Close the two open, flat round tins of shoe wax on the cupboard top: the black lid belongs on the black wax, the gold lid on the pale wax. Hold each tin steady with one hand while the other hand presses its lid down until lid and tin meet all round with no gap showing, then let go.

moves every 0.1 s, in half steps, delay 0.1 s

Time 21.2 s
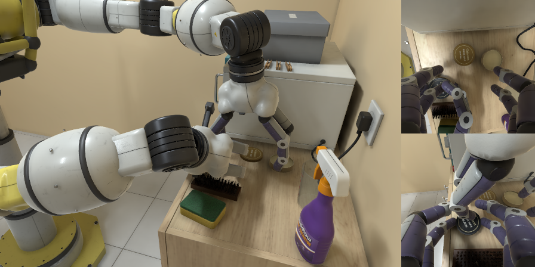C530 R517612415532559574592500460042t529464732i529531731m471548734r471453734e376590352 L540609413514599506591490460139t529583735i529418735m471421732r471582735e467531508

R503500501 L504542498m500494504
Lm500492504
Rt500499500i500501500m500482496r500518496 Lm500490504
Rt500498500i500503500m500484496r500515496 L504534495m500488504
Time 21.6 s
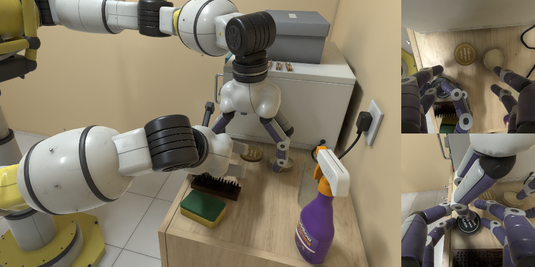C530 R517612415532559574592500460038t529465732i529529731m471548734r471454734e376590352 L539610413510599506591493460139t529583735i529418735m471424733r471582735e466531506

Rt500497501i500504501m500485497r500514497 L504506495m500487503
L503476496m500485503
Rt500495501i500507502m500490498r500510498 L502456499m500485501
R500500500t500489502i500515503m500499500r500501500 L501440502m500495499
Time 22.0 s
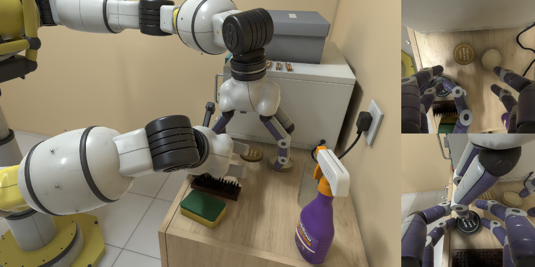C530 R518612415532559574592500460044t529463732i529532731m471547734r471453734e376590352 L540607412515599507591489460139t529583735i529418735m471412737r471582735e467530507

Rt500485502i500519503m500505501r500495501 L502436499m500505498
Rt500491502i500513502m500503501r500497501 L502442499m500508498
Rt500492500i500511500m500508500r500492500 L500464500
Ri500506500m500505500r500492500 L500486500
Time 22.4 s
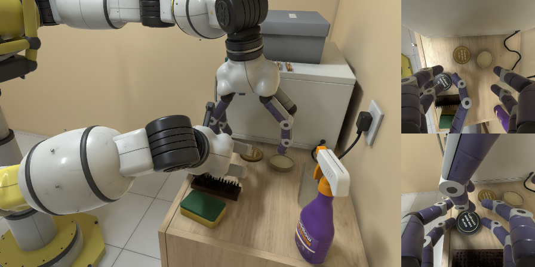C530 R518612415532559575592500461076t529449735i529550734m471551735r471450735e376590352 L540594412519598507591485461139t529583735i529418735m471416735r471582735e468524510

Rt500496500r500494500
Rr500499500
hold
Rr500501500
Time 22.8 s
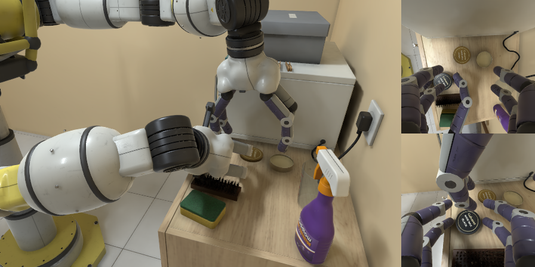C530 R517612415532559574592500460085t529444735i529555734m471555735r471444735e376590352 L540594412519598507591485461139t529583735i529418735m471417735r471582735e468523509

L500500500
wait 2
Rt500512500i500488500m500488500r500512500
hold
Rt500512500i500488500m500488500r500512500
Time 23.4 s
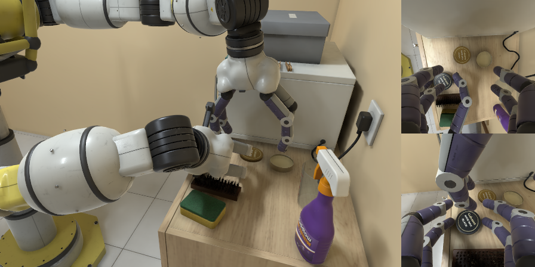C530 R517612415532559574592500460074t529450735i529550734m471550735r471449735e376590352 L540594412519598507591485461139t529583735i529418735m471417735r471582735e468523509

Rt500500499i500500499m500499499r500502499
Rt500502499i500496499m500492498r500508498
Rt500506498i500490497m500485496r500516496
Rt500511497i500484496m500480495r500520495
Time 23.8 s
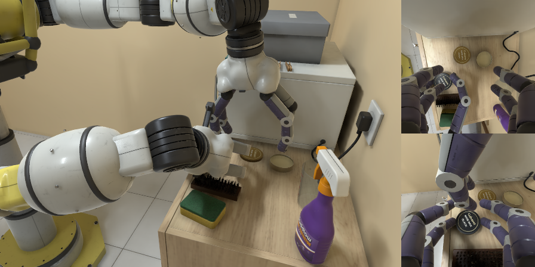C530 R518612415532559574592500460061t529456734i529543734m471547734r471452735e376590352 L540594412519598507591485461139t529583735i529418735m471417735r471582735e468523509

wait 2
Rt500501500i500499500
Rt500499500m500482496r500518496
Ri500502500m500483496r500517496
Rt500498501i500503501m500484497r500516497 L498506496500504500500
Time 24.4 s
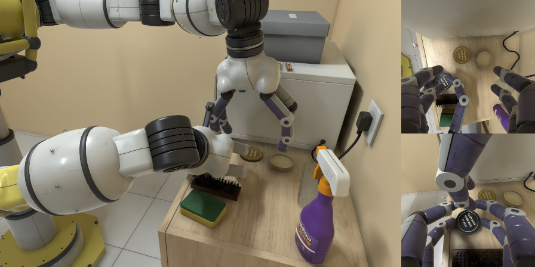C530 R518612415532559574592500460038t529465731i529529730m471547734r471452734e376590352 L540594412519598507591485461139t529583735i529418735m471417735r471582735e468523509

Rm500485497 L498520492498510501500
Rt500501500i500499500m500482496r500518496 L496530488498516501500
Rt500501500 L496534488498516501500
Ri500499499m500483496 L495532487496516502500
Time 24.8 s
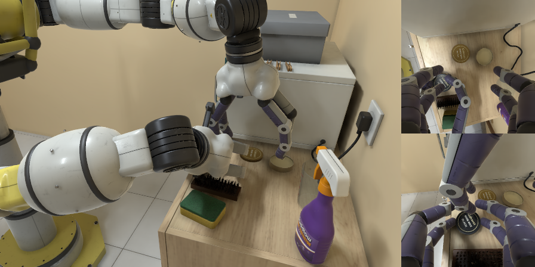C530 R518612415532559574592500460040t529465732i529531731m471547734r471452734e376590352 L540598411519598505587486454139t529583735i529418735m471417735r471582735e468525510

Rt500499500i500501500m500484496r500517496 L495532487496516502500
Ri500502501r500516497 L497526490496512502500
Rt500498500i500502501m500485497r500515497 L497512495498506501500
Rt500499500r500516497
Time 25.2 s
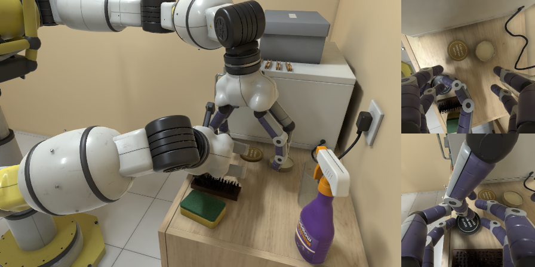C530 R518612415532559574592500460041t529464732i529531731m471547734r471452734e376590352 L539604408518598501583486446139t529583735i529418735m471417735r471582735e468529510

Rt500501499i500499499m500483496r500517496
Rt500502499i500497499m500482496r500519496
Rm500481495
Rt500501500m500481496
L500510500
